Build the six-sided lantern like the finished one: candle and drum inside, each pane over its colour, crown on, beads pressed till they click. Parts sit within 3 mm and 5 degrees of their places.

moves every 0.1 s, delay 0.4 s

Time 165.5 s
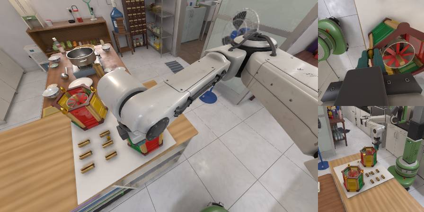C551 R483593285500600500450500587017e561534322

hold
R500499500
R500499500
R500500500
hold
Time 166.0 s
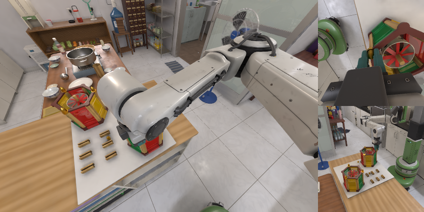C551 R483593285500600500450500587017e561534322

hold
hold
R500499500500500500513
hold
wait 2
R500500500
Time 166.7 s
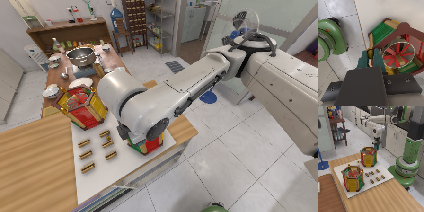C551 R483593285499600500450500587017e561534322

hold
R500498500
R500488500
R500478500
R500469500
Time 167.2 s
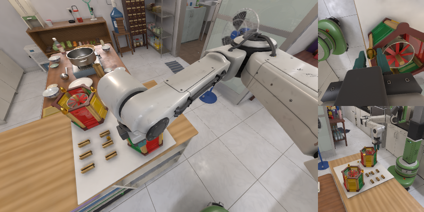C551 R482593285500600500450500587030e561534322

R500466502
R500472510499499500500
R500482522499495501500
R500492538497487504500
R500499551494479507500e530515496
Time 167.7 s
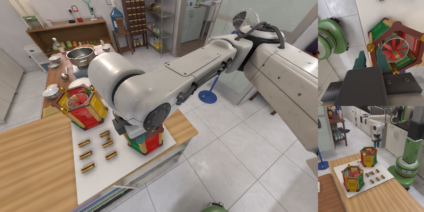C551 R482581285499600500450499587030e561527322

R500505558492473509500e528519496
R500508559492471509500
R500510557491471508500
R501510555491472506500
R501513549492476504500
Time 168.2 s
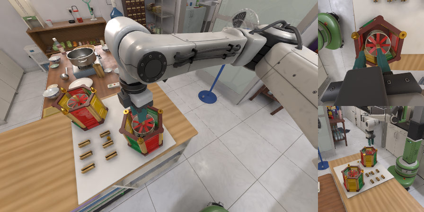C551 R482578303493599492432501573030e569530321

R501513542494481503500e481505502
R501513530496489502500e486504501
R501515520499495500500e491504500
R500524510e495510499
R499535503501499500500e498519497
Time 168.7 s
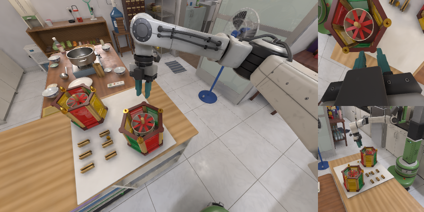C551 R483582332490595471406500534030e570537320

R500548500e499527495
R500554500e498528494
R500551499e497526494
R500541499e497521495
R500527500e498514496
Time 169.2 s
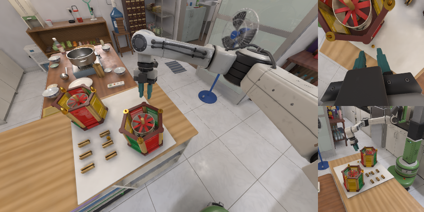C551 R483599339491594468403500526030e565546320

R500516500e499509497
R500507500e500503499
hold
hold
hold
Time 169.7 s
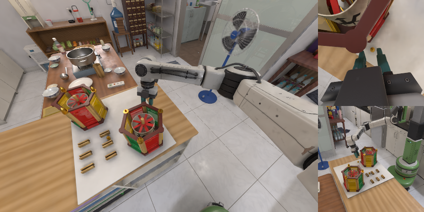C551 R483618339491595468403500526030e564555317

R500510499
R500522499
R500532499
R500533500
R500526500
R500516500
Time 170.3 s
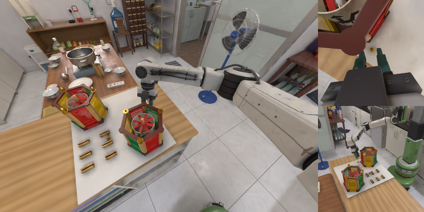C551 R483622339491595469403500526030e563558316

R501507500
hold
hold
hold
R500499500500500500470
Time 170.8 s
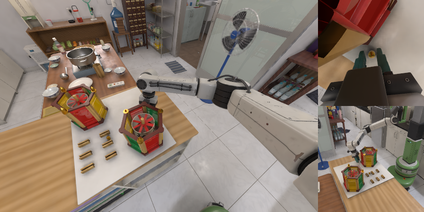C551 R483635339491595468403500526030e561564314

hold
hold
hold
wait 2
R500495500e501494502
R500486500
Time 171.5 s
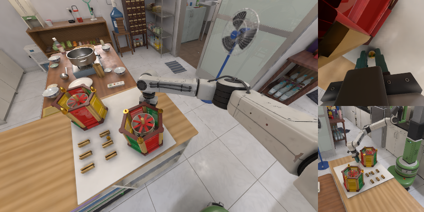C551 R483635339491595469403500526018e561564314

R500470500
R500453500
R500441499e509471509
R500437499e506467510
R500436499e505468508
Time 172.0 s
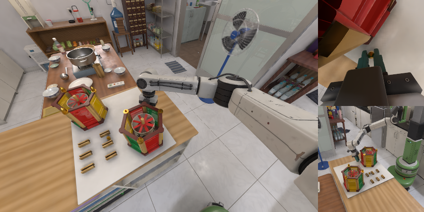C551 R483629339491595469404500526017e563560315

R501436499e503467507
R504439495e507468505
R510445488e515473502
R519461477e524482499
R529481467
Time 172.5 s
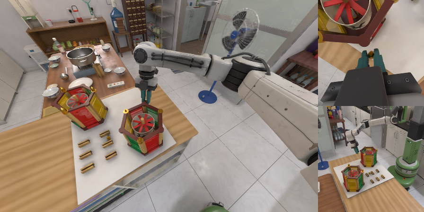C551 R483596339491595469404500526017e566544320

R532500463
R529511465
R522515472
R515512482e519509492
R508507491e510502496
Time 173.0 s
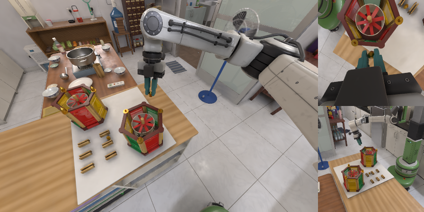C551 R493579328491595470403500526017e576536319

hold
R501501499
hold
hold
hold
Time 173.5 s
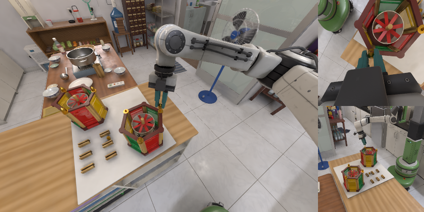C551 R501585318491595469403500526017e589541315

R500506500
R500512501
R500512501
R500509500
hold
R500502499
hold
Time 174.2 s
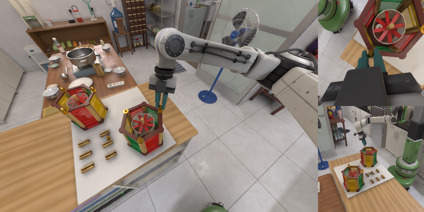C551 R501587318492595469403500526017e589543314

hold
R500504499
R500508499
R500510499
R500511499
hold
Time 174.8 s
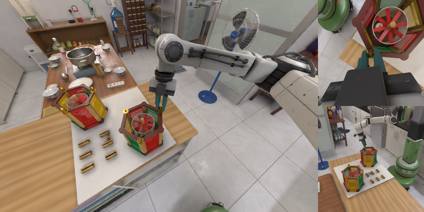C551 R501590318492595469403500526017e589545314

hold
R500504499
R500499499
R500498499
hold
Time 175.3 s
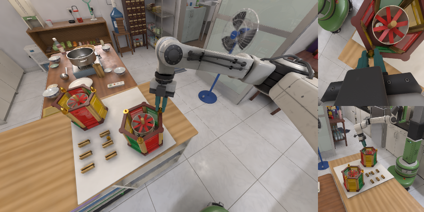C551 R501592318491595469403500526017e589546314

R500498499
hold
R500498499500500500513
hold
hold
hold
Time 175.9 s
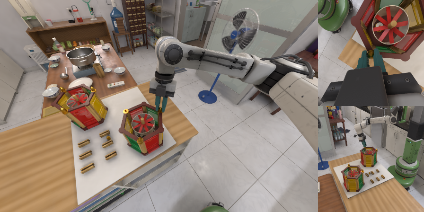C551 R501591318491595469403500526017e589546314

hold
hold
R500498500
R500490500
R500481500e499486503
R500472500e499480504
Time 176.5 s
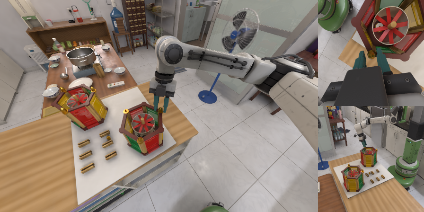C551 R501591318491595469403500526030e589546314

R498467500e496478505
R490474497
R479485495500498500500
R463498492503491499500
R450508490506485499500
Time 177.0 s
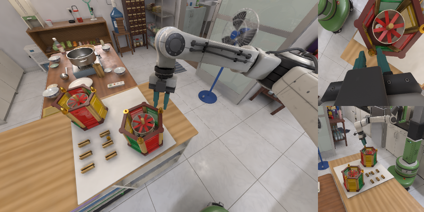C551 R501582318491595469403500526030e589539315

R443515488508480499500e438498511
R442518489510478500500e437495507
R441520489511476501500
R441521489511476502500
R441521489510476503500
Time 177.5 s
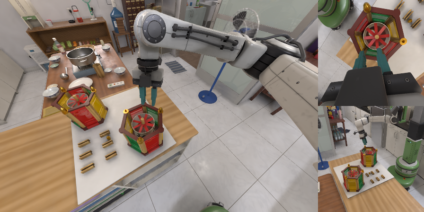C551 R484579314497596473401500511030e567536321

R442522489510477503500e445503489
R446523490508480503500e451502487
R452522492507484503500
R463519494504491503500
R475517495502496502500
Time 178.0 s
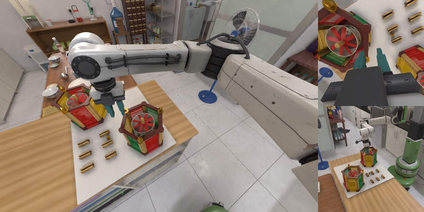C551 R453589308503600491405500468030e534536319

R488524498
R496533499
R500539500
R501540501e499520495
R500531501e500513496
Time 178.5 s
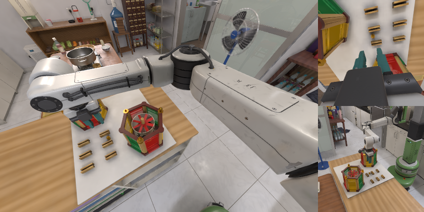C551 R433600304501600500413500450030e518541313

R500519500
R500508500
hold
hold
R501510499
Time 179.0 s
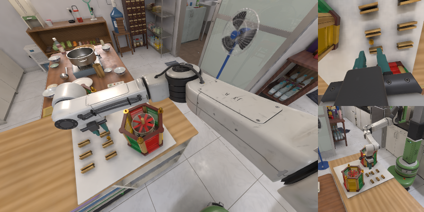C551 R432618305500600500413500450030e518549311

R501522498
R501532498
R500534499
R500527499
R500516499
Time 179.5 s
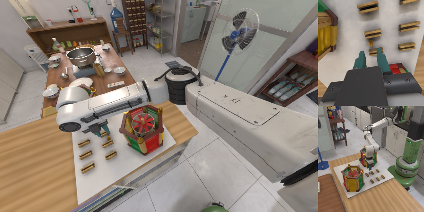C551 R432621305500600500413500450030e518551310

hold
R500502500
hold
hold
R500499500500500500470
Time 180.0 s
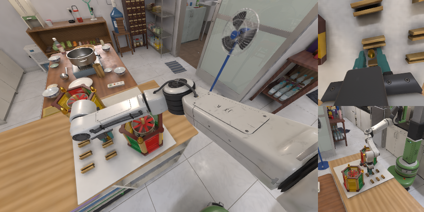C551 R432636304500600500413500450030e517559307

hold
hold
R501500500
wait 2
R500498500
R500491500e500492503
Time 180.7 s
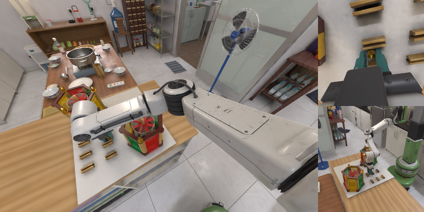C551 R432636304500600500413500450018e517559307

R500480500
R502464501
R504451501
R511444505e513471515
R519444508e519470516
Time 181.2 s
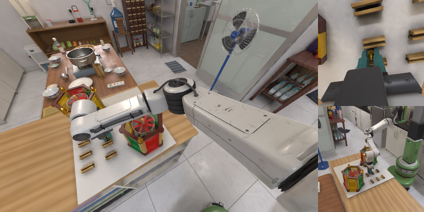C551 R433634304500600500413500450017e517558307

R527447512e528471517
R532450514
R538456517
R541461519
R539471518
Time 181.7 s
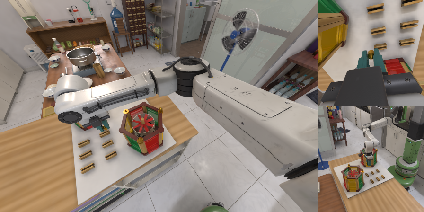C551 R440605307500600500413500450017e526543316

R533479515e532487506
R523490510
R515497506
R507501503
hold
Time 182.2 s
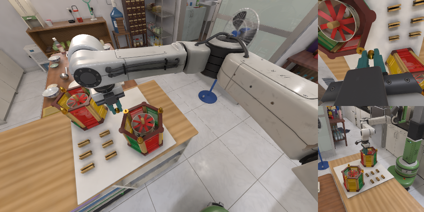C551 R459587316500600500413500450017e545534321

hold
hold
R499505500
R499511501
R499512501
R500509500
